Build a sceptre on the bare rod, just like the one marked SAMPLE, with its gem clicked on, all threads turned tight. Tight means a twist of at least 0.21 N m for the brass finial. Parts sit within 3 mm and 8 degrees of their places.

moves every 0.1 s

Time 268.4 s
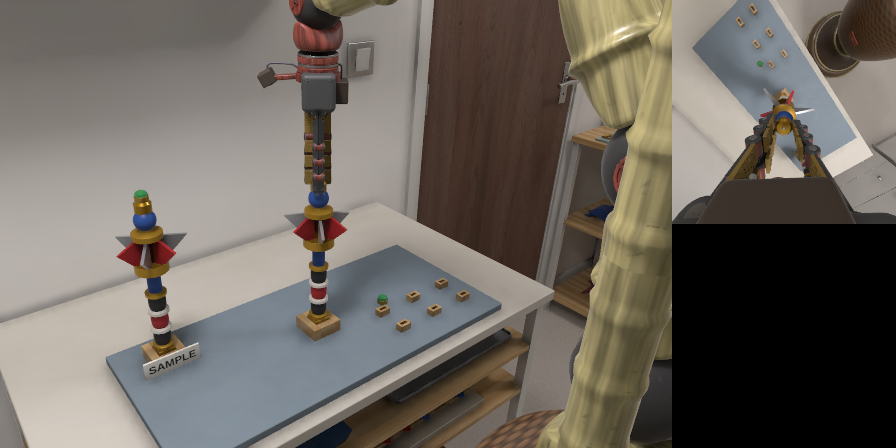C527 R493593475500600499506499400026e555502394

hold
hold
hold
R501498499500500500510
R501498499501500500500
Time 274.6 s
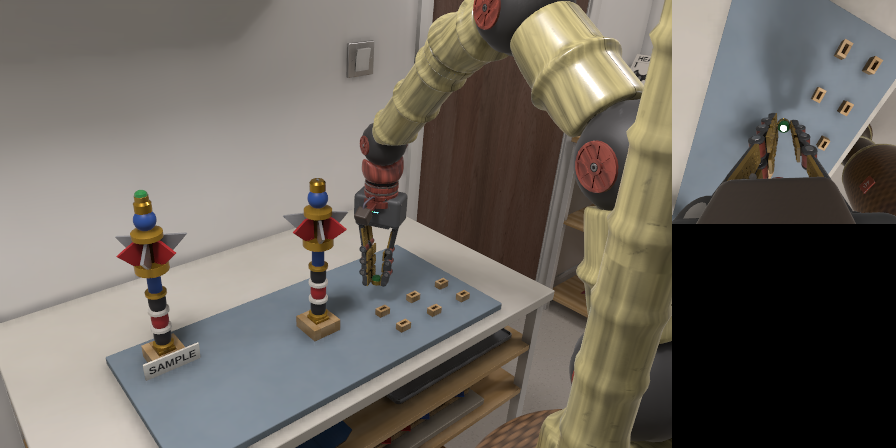C527 R520651498500600501590501457020e554519420

R477437499
R477436498
R477436497
R478436494
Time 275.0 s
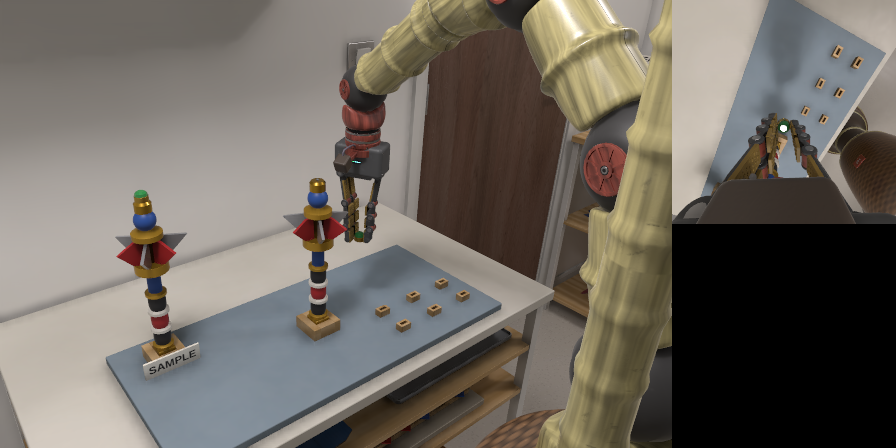C527 R511626497500600501590500457020e554511412

R478435491
R479437485
R479439481
R481444477
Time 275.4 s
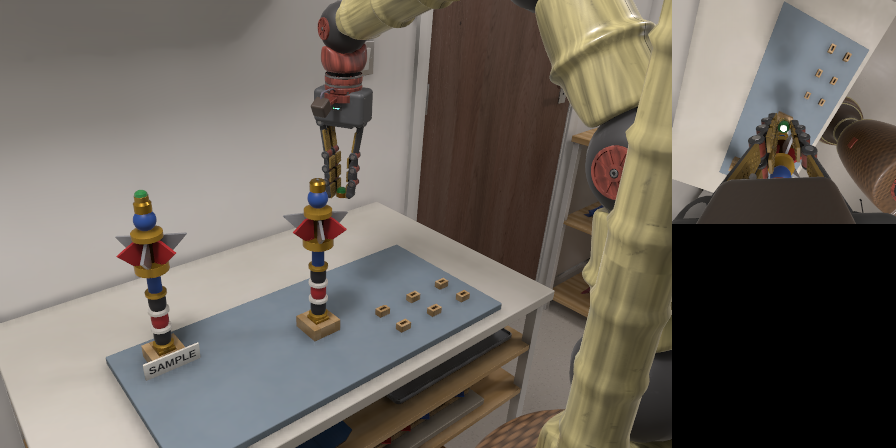C527 R502601492500600501590500457020e555506404

R484450474
R487462475
R490473479
R493491485
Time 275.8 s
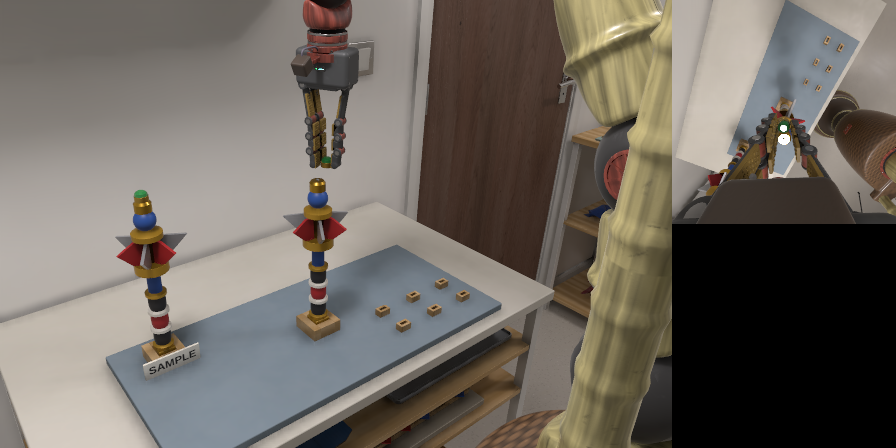C527 R496585482500600501590500457020e556502396

R496503491
R499506496
hold
hold
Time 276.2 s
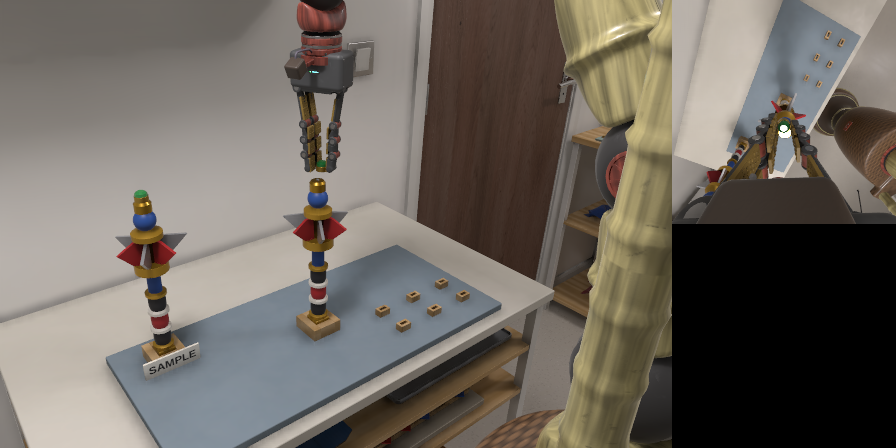C527 R494586480500600500590500457020e556502395

hold
hold
hold
R502499500
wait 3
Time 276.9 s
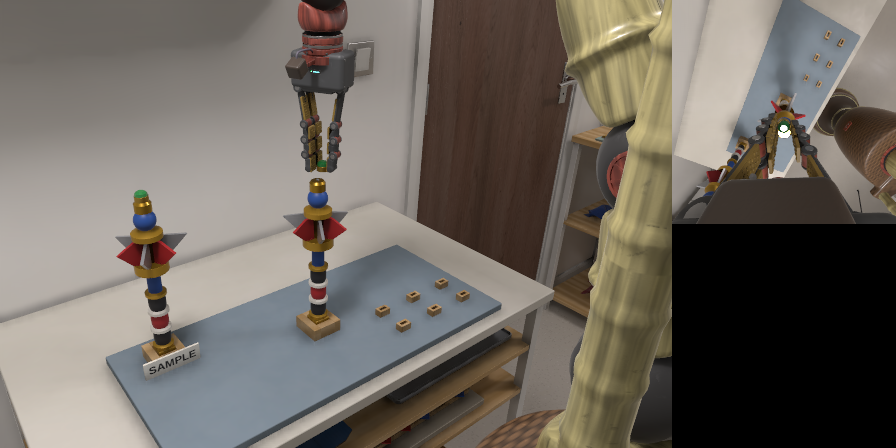C527 R495586479500600500590500457020e556502395

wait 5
R498499492
R495500486500499500500
R495502486
R498504492
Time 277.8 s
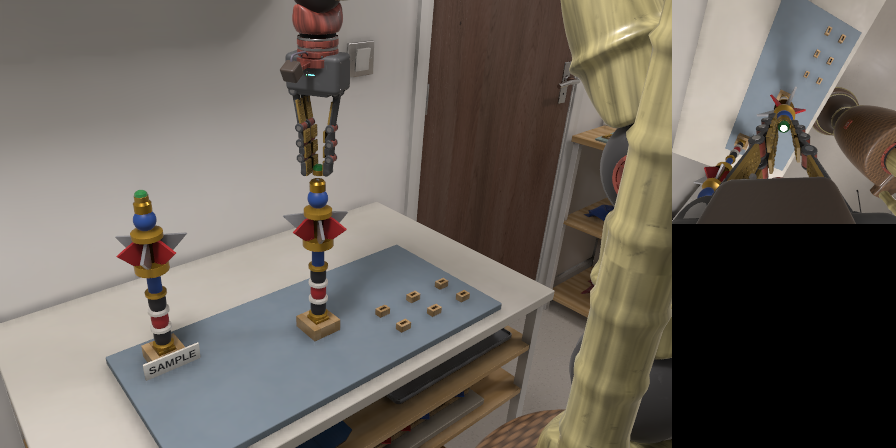C527 R493587475500600501591500458020e556501393

R500506497
R502506499
R502505499
R502505499
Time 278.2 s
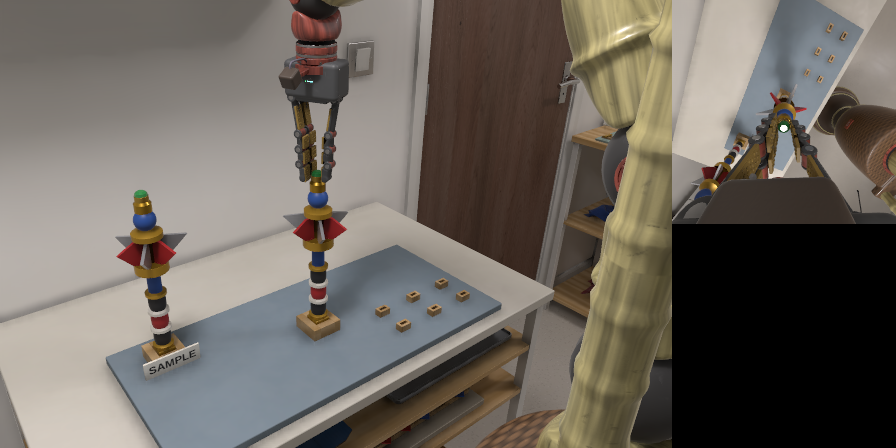C527 R493589475500600500591500458020e556501393

R502508499
R502510500
hold
hold
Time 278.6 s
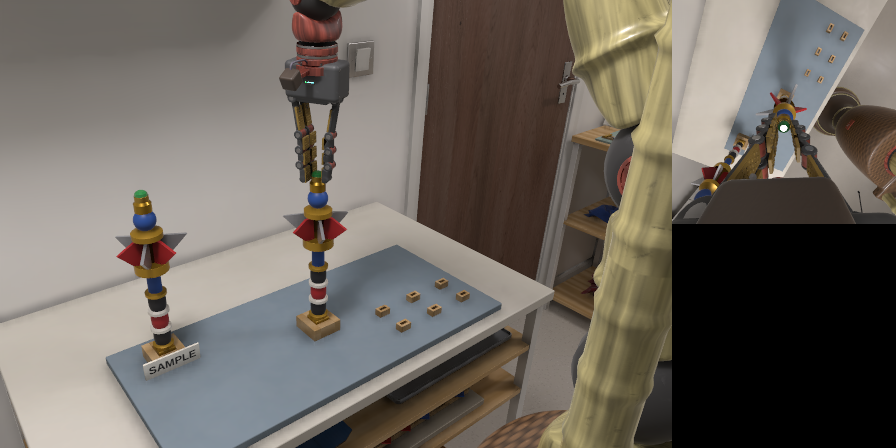C527 R493589475500600501591501458020e556501393

hold
R501506499
R502503499
R502499499
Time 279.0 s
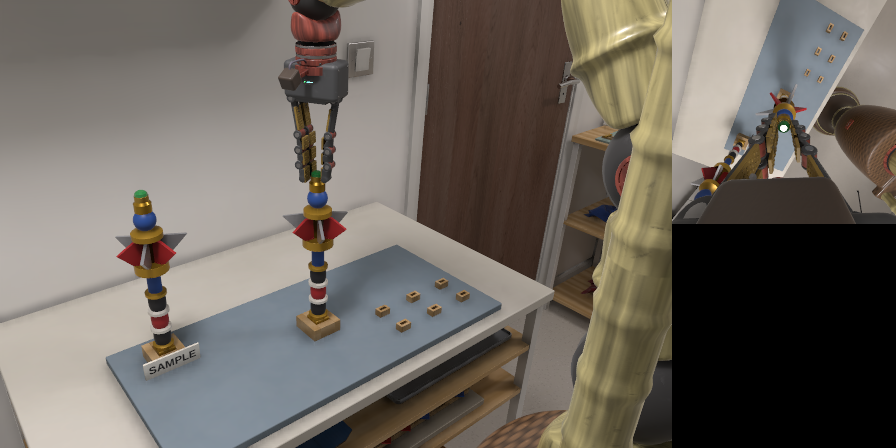C527 R492589475500600500591500458020e555501393

R502496499
hold
hold
R502496499500500500530
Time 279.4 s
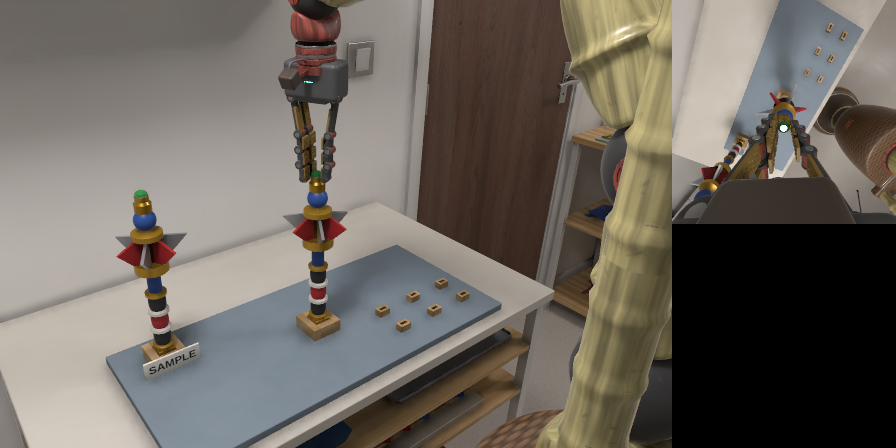C527 R492589475500600500591500458020e556501393

hold
hold
hold
hold
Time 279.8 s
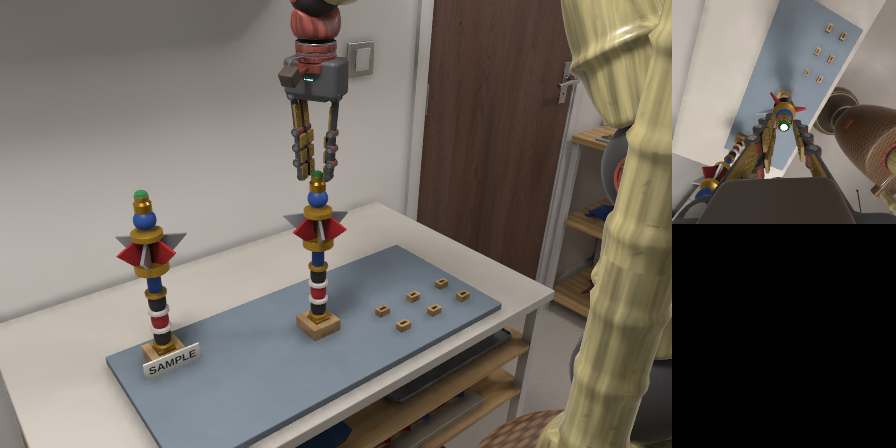C527 R493588475500600500591500458032e556501393

hold
hold
hold
R502497499
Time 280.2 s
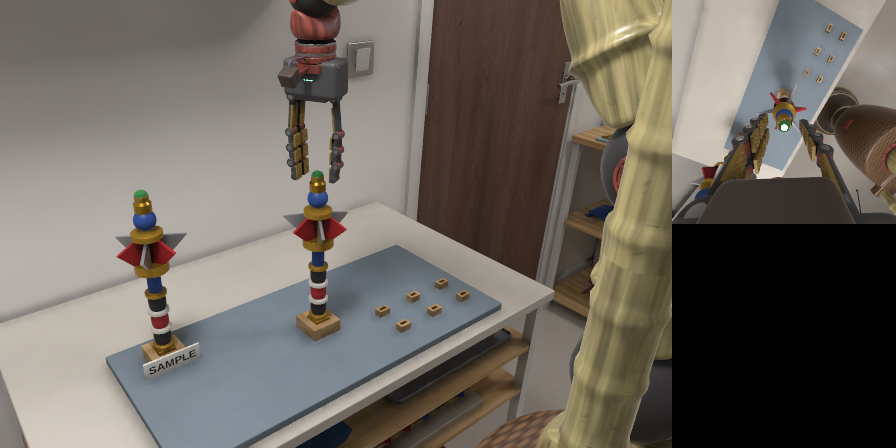C527 R492588475500600500591500458050e556501393

R504488497
R506478494
R513469485
R522466474
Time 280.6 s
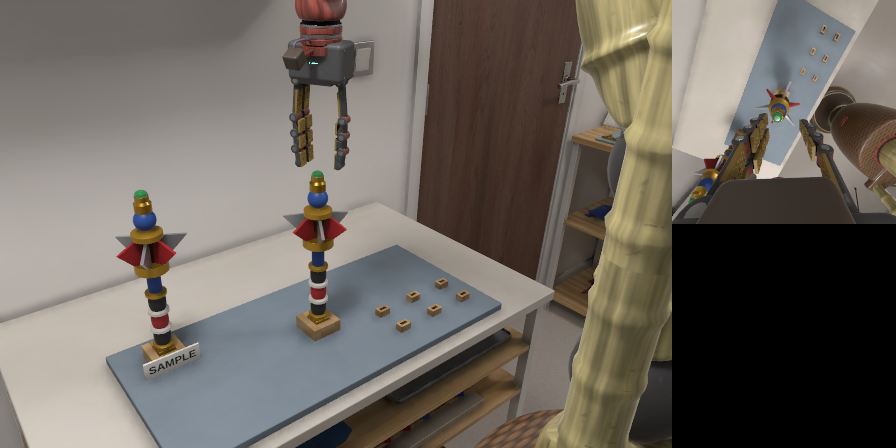C527 R496580471500600500591500458050e558499389

R530469463
R533477458
R531486461
R526492468
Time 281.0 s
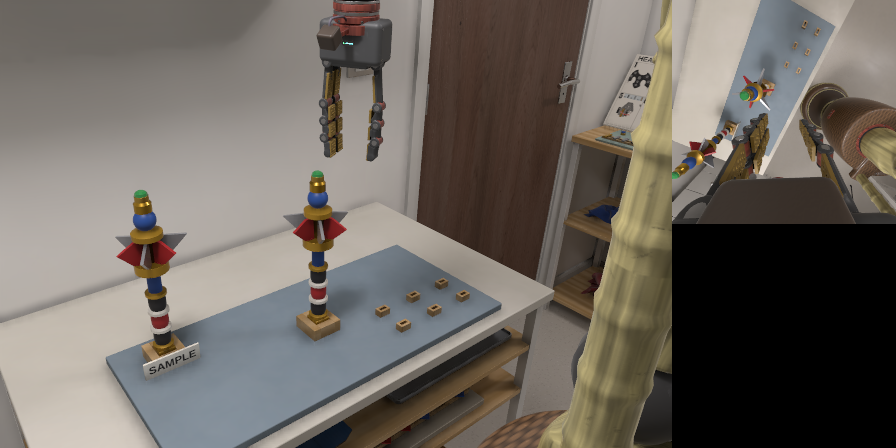C527 R508571455500600501591501458050e571495374

R520496477
R514497484
R508498491
hold
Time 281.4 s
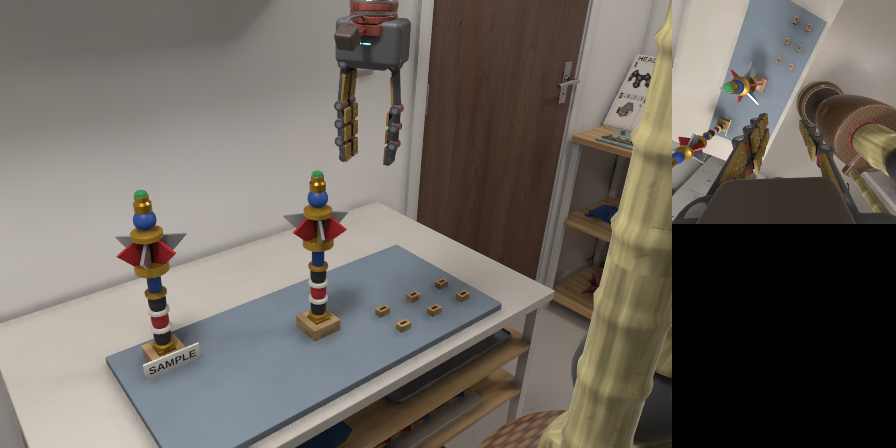C527 R512571449500600500591500458050e576494367

hold
hold
hold
hold
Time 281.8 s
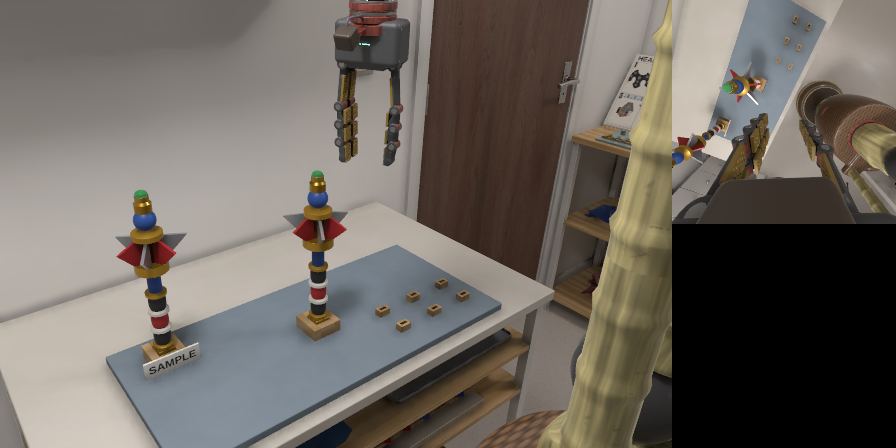C527 R512571449500600500591500458050e576494367

hold
hold
hold
hold
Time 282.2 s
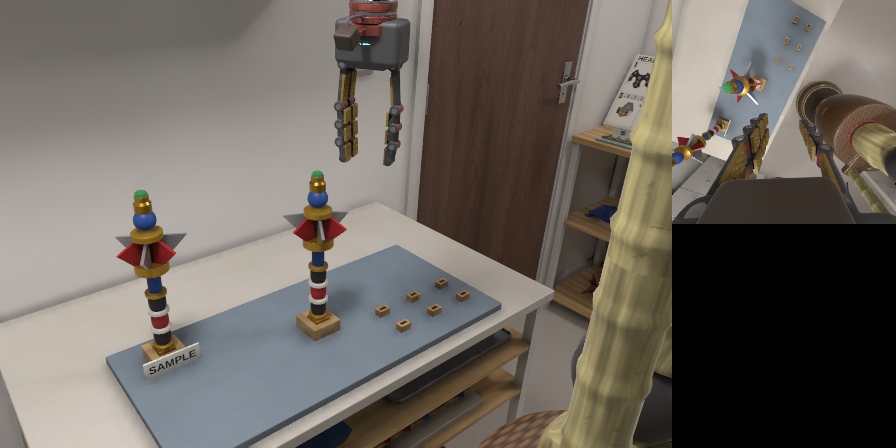C527 R512571449500600500591500458050e576494367

hold
hold
hold
hold
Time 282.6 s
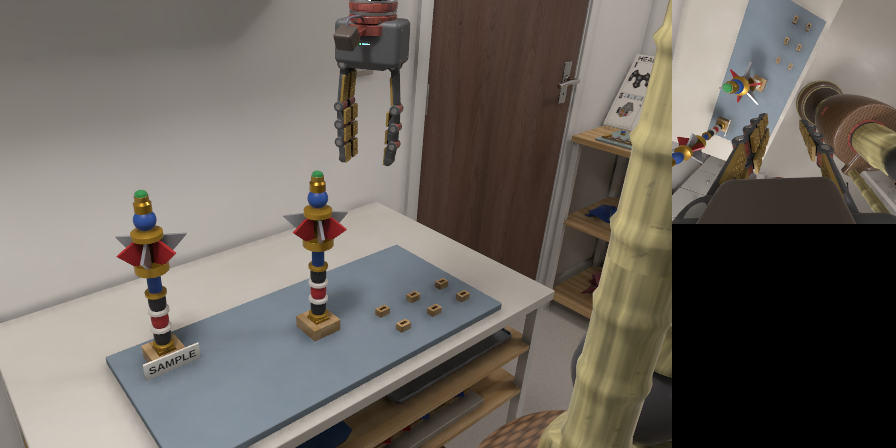C527 R512571449500600500591500458050e576494367

done
